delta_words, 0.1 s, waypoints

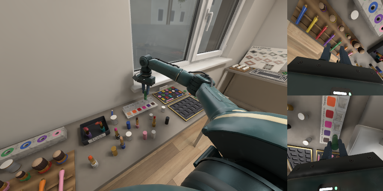R 14 359 551, 0 100 1, -84 -1 54, 20. L -447 306 46, 0 100 1, 44 -1 90, 30. Base. Camera 468, 0 57 82, 100 0 0

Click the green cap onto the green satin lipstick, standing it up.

R right 1 down 2 away 1 tipaway 0 close 20 L right 0 ccw 1 B500500500
